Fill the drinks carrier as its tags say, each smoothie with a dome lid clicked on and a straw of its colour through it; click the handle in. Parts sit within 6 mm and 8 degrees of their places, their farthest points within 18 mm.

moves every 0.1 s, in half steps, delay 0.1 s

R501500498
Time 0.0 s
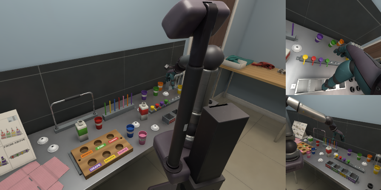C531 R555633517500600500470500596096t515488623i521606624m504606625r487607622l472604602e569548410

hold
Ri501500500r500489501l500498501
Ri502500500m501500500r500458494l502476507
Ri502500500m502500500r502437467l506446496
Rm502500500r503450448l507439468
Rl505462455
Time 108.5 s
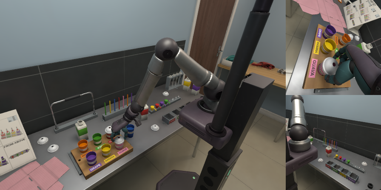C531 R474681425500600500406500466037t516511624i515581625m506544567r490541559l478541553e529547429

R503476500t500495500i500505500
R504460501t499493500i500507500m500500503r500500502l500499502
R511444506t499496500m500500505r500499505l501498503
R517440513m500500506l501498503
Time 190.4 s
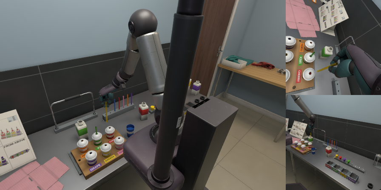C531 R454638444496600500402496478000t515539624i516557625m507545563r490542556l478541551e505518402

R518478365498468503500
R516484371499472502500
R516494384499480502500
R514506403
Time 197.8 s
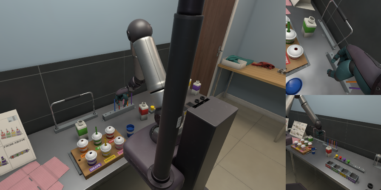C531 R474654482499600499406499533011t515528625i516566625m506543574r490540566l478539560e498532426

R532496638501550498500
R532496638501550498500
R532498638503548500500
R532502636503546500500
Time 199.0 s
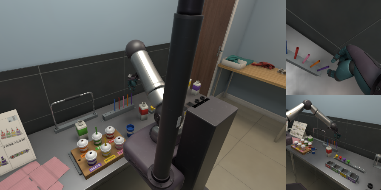C531 R487660536500600499436501577011t515528625i516566625m506543574r490540566l478539560e495557447

hold
hold
R501516498
R501532498
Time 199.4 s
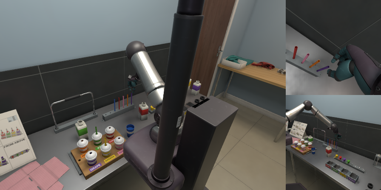C531 R486661536500600500436500577011t515528625i516566625m506543574r490540566l478539560e495557447

R501550498
R501554498
R501548498
R501538498
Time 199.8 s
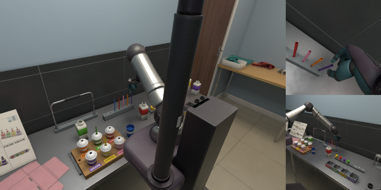C531 R486670536500600500436500576011t515528625i516566625m506543574r490540566l478539560e496562450

R501522498
hold
hold
hold
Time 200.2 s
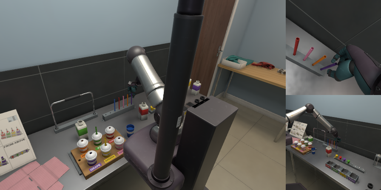C531 R486673536500600500436500576011t515528625i516566625m506543574r490540566l478539560e496563451

hold
hold
hold
R500496497
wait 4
Rt500506500i500496500
hold
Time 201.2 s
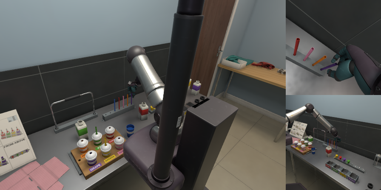C531 R486673536500600500436500576011t515528625i516566625m506543574r490540566l478539560e496563451

Rt500506500i500496500
Rt500506500i500495500
Rt500505500
Rt500506500i500495500
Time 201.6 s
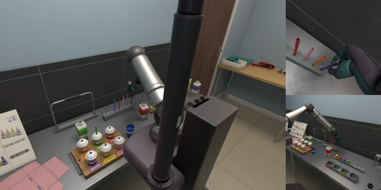C531 R486673536500600500436500576000t515536625i516560626m506543574r490540566l478539560e496563451

Rt500506500i501495500
Rt500503499i500497499
Rt501507497i501493497m500500498r500500498l501501498
Rt501509496i502491496m500500497r500500497
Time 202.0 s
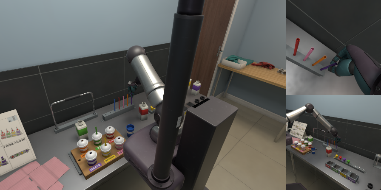C531 R486672536500600500436500576000t515538625i516558626m506543574r490540566l478539559e496563451

R501488498m500500497r500500497l501500497
R501466498t501510497m500500497r500500497l501500498
R501440498i501491498m500500497r500500497l500500498
R501416498m500500497r500500497l500500498
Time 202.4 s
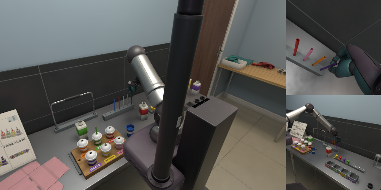C531 R486670536500600500436500576000t515539624i517557625m507543570r490540562l479539556e495561450

R499406494t501508498i501492498m500500497r500500497l500500498
R497412488t500505498i500494498m500500497l500501498
R494424472i500495498m500501498r500501499
R487436455500498500500m500501500r500502500l500501500
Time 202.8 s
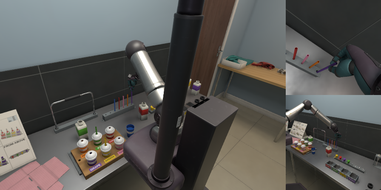C531 R486656535500600500436500577000t515539625i516557626m507544566r490540559l479540554e494553444

R481444433500492500500m500500501
R473450411500486500500
R467458392500478500500
R461466374499472502500e515428431
